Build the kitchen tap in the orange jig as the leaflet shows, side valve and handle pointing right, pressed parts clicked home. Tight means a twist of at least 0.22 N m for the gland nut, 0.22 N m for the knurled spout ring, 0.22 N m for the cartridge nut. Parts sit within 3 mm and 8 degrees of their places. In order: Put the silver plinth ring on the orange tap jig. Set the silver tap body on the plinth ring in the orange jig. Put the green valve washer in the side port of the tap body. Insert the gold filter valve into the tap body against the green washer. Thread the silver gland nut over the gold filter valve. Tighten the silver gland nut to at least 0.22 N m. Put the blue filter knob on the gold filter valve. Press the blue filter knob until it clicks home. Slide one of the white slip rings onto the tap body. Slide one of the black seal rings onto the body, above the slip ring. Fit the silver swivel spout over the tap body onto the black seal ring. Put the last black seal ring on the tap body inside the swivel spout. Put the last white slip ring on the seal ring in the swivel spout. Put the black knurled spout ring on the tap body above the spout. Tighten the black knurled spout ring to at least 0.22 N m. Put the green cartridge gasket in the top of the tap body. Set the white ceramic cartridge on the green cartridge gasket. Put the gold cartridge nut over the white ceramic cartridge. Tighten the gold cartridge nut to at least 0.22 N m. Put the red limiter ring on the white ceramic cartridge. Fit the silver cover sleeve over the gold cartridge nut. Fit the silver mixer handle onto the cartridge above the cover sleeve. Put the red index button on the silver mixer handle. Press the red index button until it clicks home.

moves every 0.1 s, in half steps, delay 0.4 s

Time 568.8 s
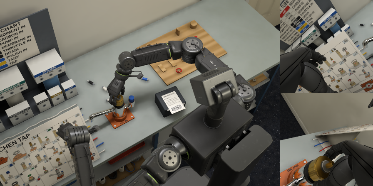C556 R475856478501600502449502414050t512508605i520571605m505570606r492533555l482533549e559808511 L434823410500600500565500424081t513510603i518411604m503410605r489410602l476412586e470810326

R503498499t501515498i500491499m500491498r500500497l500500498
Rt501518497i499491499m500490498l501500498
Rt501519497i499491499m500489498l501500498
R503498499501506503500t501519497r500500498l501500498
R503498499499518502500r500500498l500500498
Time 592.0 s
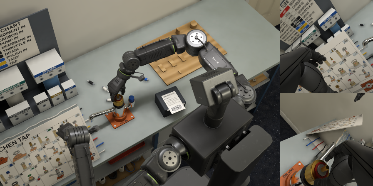C556 R475852477500600500426500432029t513511605i512568606m505537562r492534555l482533549e562797512 L434823410500600500565500424081t513510603i518411604m503410605r489410602l476412586e470810327

R503468499e502480496
R502460501
R504458500
R503470499
hold
hold
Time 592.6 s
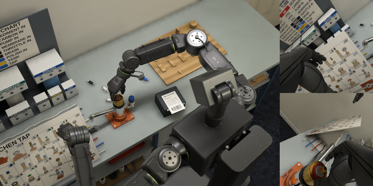C556 R475848477500600500426500432029t513511605i512568606m505537562r492534555l482533550e562794512 L434823410500600500565500424081t513510603i518411604m503410605r489410602l476412586e470810327

hold
R504498500
hold
hold
Rt500498500i501503500m500500503
Rt500491501i503510501m499503519
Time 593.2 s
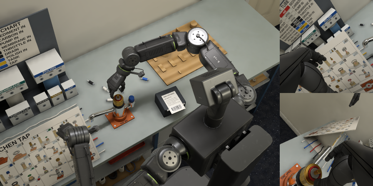C556 R475844477500600500426500432029t513511605i512568606m505537562r492534555l482533550e562793512 L434823410500600500565500424081t513510603i518411604m503410605r489410602l476412586e470810327

Rt500484500i504514500m499523537
Rt500482498i505517498m500544537
Ri503511498m501547522
Ri504506499m501531506
Rm501514500
hold
Rt500499500
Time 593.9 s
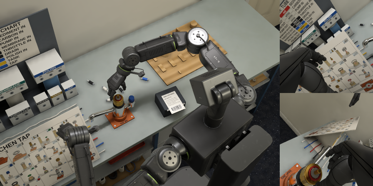C556 R475844477500600500426500432070t513494604i517586605m504567604r492534555l482533550e562793512 L434823410500600500565500424081t513510603i518411604m503410605r489410602l476412586e470810327

R503496499t500507502i500498501m500498500
R506486505t500510502i500495501m500493500
R512474515499504502500t500508501m500490500
R529472544499510502500t500504500i500496500m500496500
R547476574500516500500t500502500i500497500m500496500e559486530
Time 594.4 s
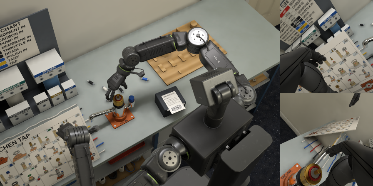C556 R475844477500600500426500432081t512490603i520588605m506589606r492534555l482533550e562793512 L434823410500600500565500424081t513510603i518411604m503410605r489410602l476412586e470810327

R568490607500522500500t500501500i500497500e584490541
R582504633500526500500t500502500i500501500m500498500e601498545
R593520647500532500500t500506500i500499500m500497499r500500498l500501498e609510545
R596530655500536500500t500499500i500500499m500500499r499500500l500500501e612518540
R597536656501538498500t500503500i500498500m500498500l501500500e607524533
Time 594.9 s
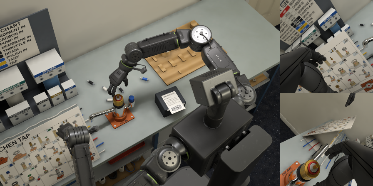C556 R479841484500600500423500436068t513500605i520581606m505580606r492534555l482533550e570791516 L434823410500600500565500424081t513510603i518411604m503410605r489410602l476412586e470810327

R597542656501540498500t500497500i500499500m500501501r500500501l500500501e600524525
R597546656501540498500e592528518
R597548656500542500500m500501500e586530513
R598552654500540500500e577532508
R596554653500542500500
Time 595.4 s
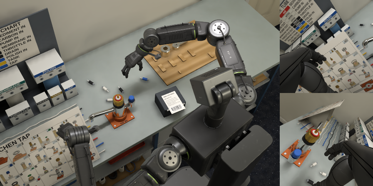C556 R496845513499600500411499455063t513503605i520579605m505577605r491534555l482533550e592794524 L434823410500600500565500424081t513510603i518411604m503410605r489410602l476412586e470810326

R596560651501540498500
R594562650501540498500
R592568649503538499500
R589574642503534499500e508546502
R579578626503530499500e493548501
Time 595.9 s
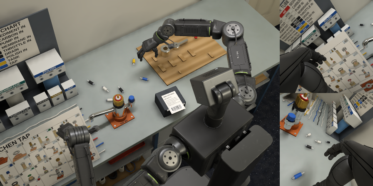C556 R515855544499600499402499482066t513500605i520579606m505578605r492534555l482533550e607800526 L434823410500600500565500424081t513510603i518411604m503410605r489410602l476412586e470810326

R566578604503526499500e481548502
R545570570503518499500e480546499
R528558542502512501500e483534498
R512538520
R505520507502504501500
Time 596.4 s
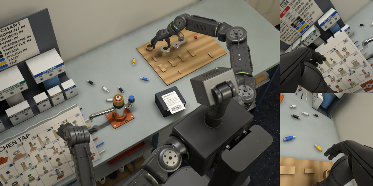C556 R531869572500600499400500505066t513500605i520579606m505578605r492534555l482533550e609810526 L434823410500600500565500424081t513510603i518411604m503410605r489410602l476412586e470810326

hold
hold
hold
hold
hold
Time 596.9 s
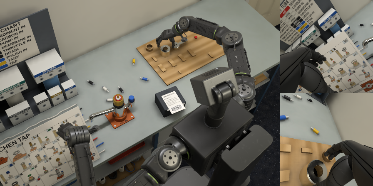C556 R536878579499600500401499512066t513500605i520579606m505578605r492534555l482533550e607814526 L434823410500600500565500424081t513510603i518411604m503410605r489410602l476412586e470810326

hold
R499498497
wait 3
R501512498
R501524498
R501534498
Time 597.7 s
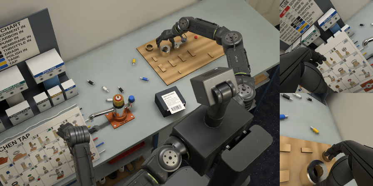C556 R536878579499600500401499513066t513500605i520579606m505578605r492534555l482533550e607814526 L434823410500600500565500424081t513510603i518411604m503410605r489410602l476412586e470809326

R501534498t500501500i500498500m500497500
R501526498t500503500i500496500m500495500
Rm500495500
R502506496t500503500i500496500m500495500
Rt500503500i500496500m500495500
Rt500503500i500496500m500495500
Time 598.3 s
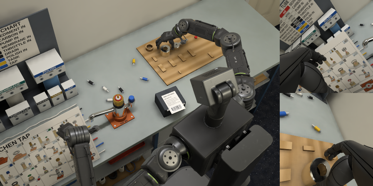C556 R536883579499600500401499513064t513500605i520578606m505577605r492534555l482533550e606817526 L434823410500600500565500424081t513510603i518411604m503410605r489410602l476412586e470809326

Rt500503500i500496500m500495500
Rt500503500i500496500m500499500
Rt500498500i500496500
Ri500496500m500501500
Rt500504500i500499500m500497500
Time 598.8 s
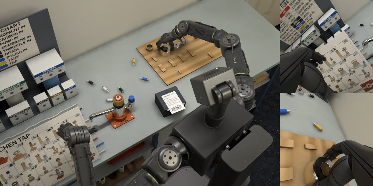C556 R536885579499600500401499513052t513505605i520570606m505569605r492534555l482533550e606818526 L434823410500600500565500424081t513510603i518411604m503410605r489410602l476412586e470810326

Rt501514500i500497500m500494499r500500498l500500498
Rt501521498i499494499m500491498l501500498
Ri499492499m500491498r500500497
Ri499491499m500490498l501501498
R501496498i499490499m500489498r500500498
R501484498500498500500r500500498l500500498
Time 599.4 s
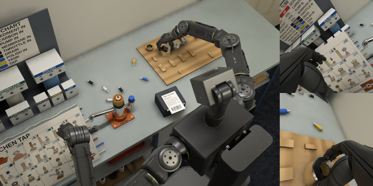C556 R536885579499600500401499513050t513506605i520568606m505568605r492534554l482533549e606818526 L434823410500600500565500424081t513510603i518411604m503410605r489410602l476412586e470809326

R499466493500496500500t501518498r500500498l500500498
R489442478500492500500
R477424457500488500500r500500498l500500498
R459410427500482500500e519444503 Le497500501
R445406402500476500500e513438500
